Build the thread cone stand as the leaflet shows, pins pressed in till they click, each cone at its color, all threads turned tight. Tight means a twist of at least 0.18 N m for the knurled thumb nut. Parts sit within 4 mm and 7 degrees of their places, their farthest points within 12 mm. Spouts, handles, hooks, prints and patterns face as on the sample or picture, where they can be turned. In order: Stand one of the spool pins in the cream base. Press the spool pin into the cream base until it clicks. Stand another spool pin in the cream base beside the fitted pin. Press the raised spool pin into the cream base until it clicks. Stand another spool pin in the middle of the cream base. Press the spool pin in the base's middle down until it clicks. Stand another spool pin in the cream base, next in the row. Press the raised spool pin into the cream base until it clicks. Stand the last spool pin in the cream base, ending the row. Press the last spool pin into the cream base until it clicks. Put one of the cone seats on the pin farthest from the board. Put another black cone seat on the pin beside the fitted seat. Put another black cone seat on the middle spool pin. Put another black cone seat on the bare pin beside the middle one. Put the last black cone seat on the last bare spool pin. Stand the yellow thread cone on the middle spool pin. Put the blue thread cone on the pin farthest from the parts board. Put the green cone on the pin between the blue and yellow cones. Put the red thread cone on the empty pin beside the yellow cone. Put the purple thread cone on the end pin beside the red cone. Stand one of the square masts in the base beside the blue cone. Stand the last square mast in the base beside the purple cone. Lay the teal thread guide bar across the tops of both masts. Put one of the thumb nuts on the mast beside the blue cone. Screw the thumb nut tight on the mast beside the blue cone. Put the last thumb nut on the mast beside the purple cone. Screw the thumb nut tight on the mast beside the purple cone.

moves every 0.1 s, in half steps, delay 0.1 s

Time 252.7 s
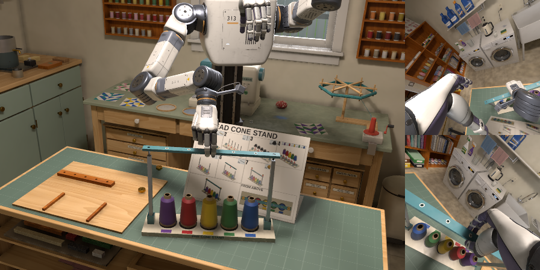C524 R510637532502600500495500400019t515530624i523563626m506564625r490543556l478542551e452612612 L534550554500600500484500599096t515512623i521394624m504394625r487393622l472396602e605526609

R500514500
R500514500
R500510500
R500504500
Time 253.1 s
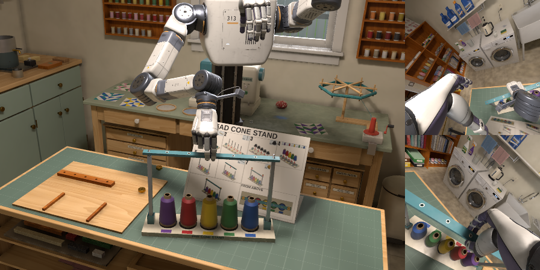C524 R510640532502600500495500400019t515530624i523563626m506564625r490543556l478542551e452613613 L534550554500600500484500599096t515512623i521394624m504394625r487393622l472396602e605526609

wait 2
Rt501508498i499495499m500497499
R500498500t500501500i500499500m500499500
Rt500498500i500502500m500502500
R500496500t500496500i500504500m500504500
R497482501t500493500i500509500m500508500r500499502l500499501
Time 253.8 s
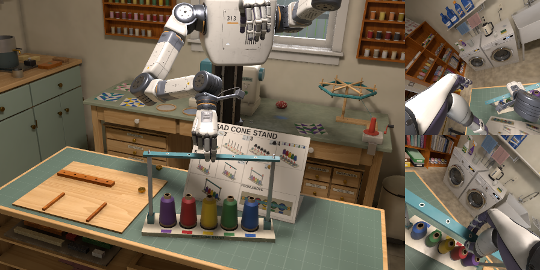C524 R510640533502600500495500400023t515527625i523565626m506565625r490543556l478542551e452614613 L534550554500600500484500599096t515512623i521394624m504394625r487393622l472396602e605526609

R494464501m500506500r500497503l501497503e490484489
R478442505500504500500t500497500i500504500r500498506l500499504
R456428509500506500500r500499504l500499503
R427440517500510500500l500501504
